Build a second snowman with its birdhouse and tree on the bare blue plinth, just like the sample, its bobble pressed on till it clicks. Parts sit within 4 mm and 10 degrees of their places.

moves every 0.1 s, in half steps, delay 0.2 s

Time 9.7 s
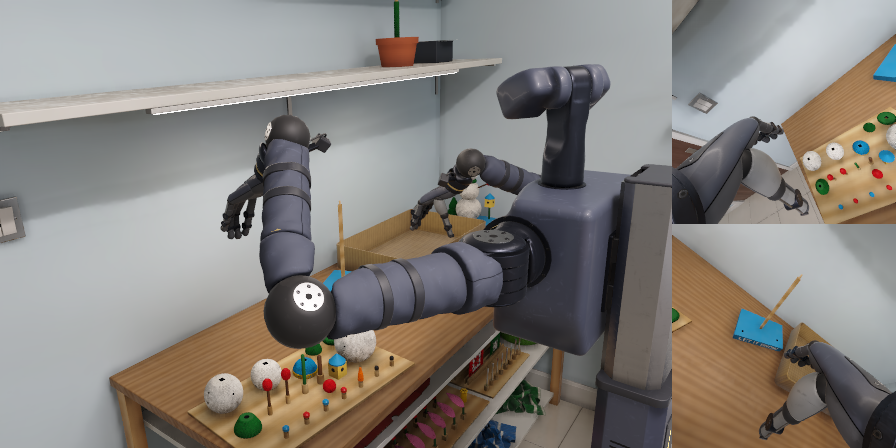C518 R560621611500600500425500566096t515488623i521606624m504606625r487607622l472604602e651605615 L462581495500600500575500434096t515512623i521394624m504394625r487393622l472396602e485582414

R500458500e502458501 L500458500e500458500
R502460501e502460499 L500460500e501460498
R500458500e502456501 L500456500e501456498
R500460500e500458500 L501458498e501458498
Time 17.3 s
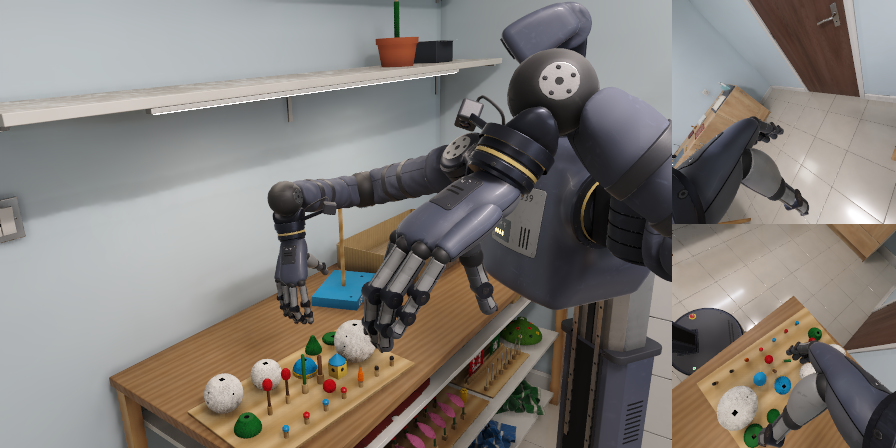C518 R483628525537585537475548416096t515482620i521612621m504612622r487613619l472610598e514587591 L520560366500600500595500532096t515512623i521394624m504394625r487393622l472396602e602558346

R491512513499492496500
hold
hold
hold
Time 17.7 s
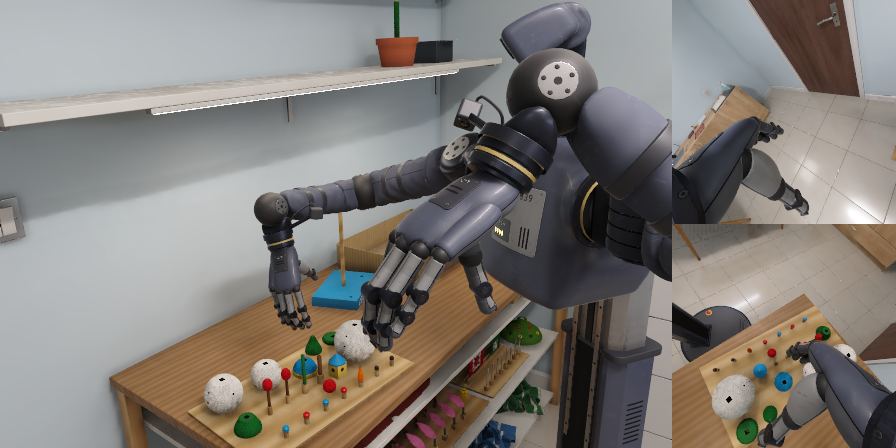C518 R479633530538584538486546413096t515482620i521612621m504612622r487613619l472610598e514588591 L520560366500600500595500533096t515512623i521394624m504394625r487393622l472396602e602558346

R500498500 L500498500
R500490500e501488502 L500490500e500490500
R500476500e501474502 L500478500e500476500
R500464500e501462502 L500464500e500464500
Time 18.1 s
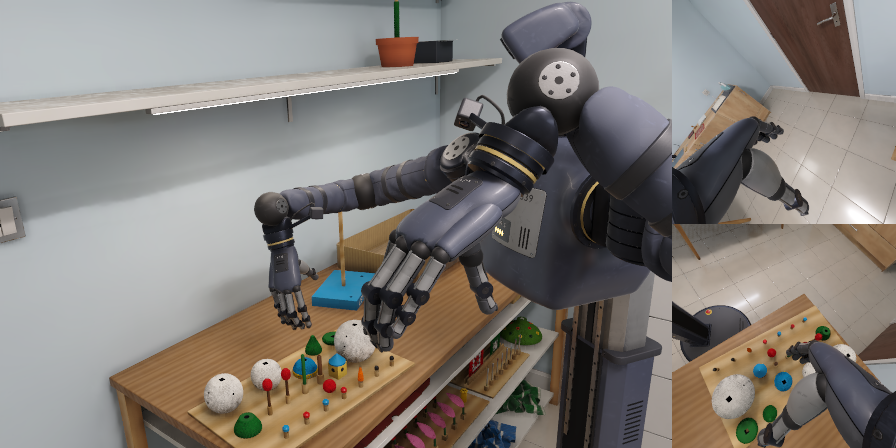C518 R479632530538584538485546413096t515482620i521612621m504612622r487613619l472610598e514588591 L520559366500600500595500533096t515512623i521394624m504394625r487393622l472396602e602558346

R502454499e500458500 L502454501e496458501
R502446499e500454500 L501444502e492454500
R500448500e500454500 L500448500e496452499
R500454500e501454502 L499454498e500454500
